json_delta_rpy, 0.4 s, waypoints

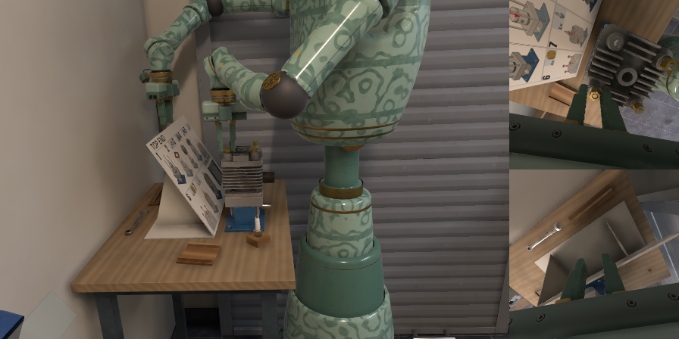R 477 -274 271, 0 0 -100, -58 -82 0, 24. L 326 -12 233, 1 0 -100, -99 12 -1, 20. Base. Camera 461 979 485, -20 -93 -31, -97 22 -4

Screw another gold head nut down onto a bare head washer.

{"right": {"position": {"x": -0.1, "y": 0.5, "z": -0.1}, "rotation": {"roll": -0.1, "pitch": -0.2, "yaw": 0.0}}, "left": {"position": {"x": -0.4, "y": -0.1, "z": 0.3}, "rotation": {"roll": -0.2, "pitch": 0.1, "yaw": 53.4}}, "base": {"forward": -0.1, "left": 0.1, "turn_left": 0.0}}
